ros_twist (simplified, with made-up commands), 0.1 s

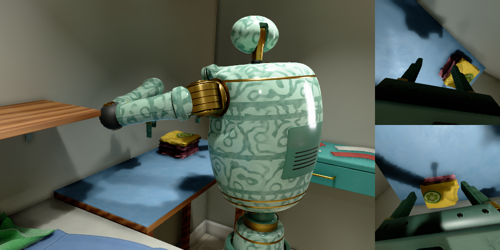R 478 -111 197, 14 5 -99, -44 90 -2, 108. L 524 143 163, 30 -18 -94, 64 -69 34, 70. Base. Camera -727 926 566, 76 -60 -25, -61 -79 4

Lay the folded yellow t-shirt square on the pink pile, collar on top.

finished: true
